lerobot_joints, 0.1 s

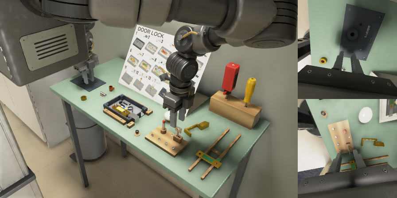R joints 78 41 -117 119 -63 -24 -106, 375 -277 111, 0 0 -100, 100 0 0, 37. L joints 72 37 -120 105 -53 -23 64, 398 274 46, 0 0 -100, 100 0 0, 24. Torso joints 913. Base. Camera -173 -649 659, 60 56 -57, 68 -74 0
{"right_j1.pos": 77.8, "right_j2.pos": 41.0, "right_j3.pos": -116.9, "right_j4.pos": 118.8, "right_j5.pos": -62.5, "right_j6.pos": -24.4, "right_j7.pos": -106.3, "right_grip.pos": 34, "left_j1.pos": 72.3, "left_j2.pos": 36.8, "left_j3.pos": -120.3, "left_j4.pos": 104.8, "left_j5.pos": -53.0, "left_j6.pos": -23.4, "left_j7.pos": 64.2, "left_grip.pos": 21, "t1.pos": 912.6, "forward.pos": 0.0, "left.pos": 0.0, "turn_left.pos": 0.0}

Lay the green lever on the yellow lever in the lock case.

{"right_j1.pos": 76.2, "right_j2.pos": 50.1, "right_j3.pos": -118.0, "right_j4.pos": 114.3, "right_j5.pos": -57.2, "right_j6.pos": -23.2, "right_j7.pos": -120.7, "right_grip.pos": 34, "left_j1.pos": 72.2, "left_j2.pos": 36.8, "left_j3.pos": -120.3, "left_j4.pos": 104.6, "left_j5.pos": -52.9, "left_j6.pos": -23.4, "left_j7.pos": 64.0, "left_grip.pos": 21, "t1.pos": 913.6, "forward.pos": -0.1, "left.pos": 0.0, "turn_left.pos": 0.0}
